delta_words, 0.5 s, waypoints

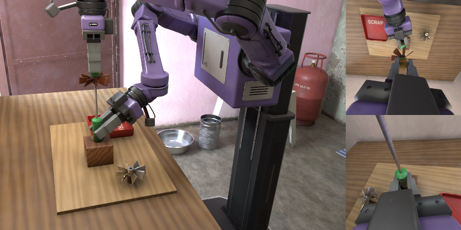R -178 424 808, -68 50 -53, -61 0 79, 21. L -179 244 807, 0 100 0, 24 0 -97, 24. Base. Camera 521, 2 41 91, 100 -5 0

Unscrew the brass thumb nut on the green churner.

R right 0 tipaway 0 close 21 L left 1 ccw 71 close 24 B500500500
